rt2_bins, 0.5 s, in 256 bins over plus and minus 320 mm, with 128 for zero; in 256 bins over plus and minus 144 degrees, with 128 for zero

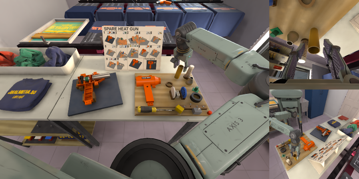R 850 -66 106, 28 -20 -94, 56 83 -1, 53. Base. Head 20 50. Camera 228 26 536, 60 22 -77, 34 -94 0

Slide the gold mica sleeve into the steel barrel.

0 128 128 128 128 128 128 193 128 128 128 128 128
